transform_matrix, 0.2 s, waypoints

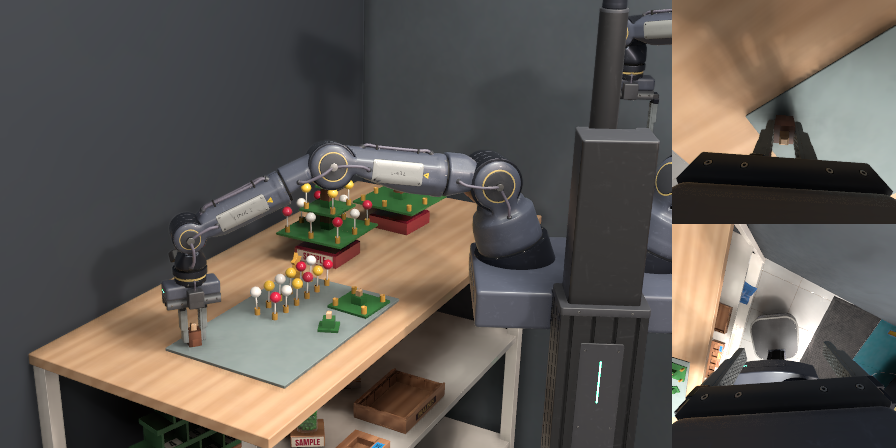R 357 -118 361, 0 0 -100, 0 -100 0, 110. L -109 802 30, 0 0 -100, 45 -89 0, 25. Base. Camera -1916 367 962, 93 7 -35, 8 -100 0
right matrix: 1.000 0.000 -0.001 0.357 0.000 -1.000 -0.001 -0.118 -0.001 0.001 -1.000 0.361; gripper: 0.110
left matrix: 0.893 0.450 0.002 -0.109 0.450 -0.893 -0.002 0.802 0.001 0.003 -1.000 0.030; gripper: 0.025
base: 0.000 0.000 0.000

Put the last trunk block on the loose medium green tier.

right matrix: 1.000 0.000 -0.001 0.358 0.000 -1.000 0.000 -0.119 -0.001 0.000 -1.000 0.360
left matrix: 0.893 0.450 0.002 -0.095 0.450 -0.893 0.000 0.766 0.002 0.001 -1.000 0.060; gripper: 0.000
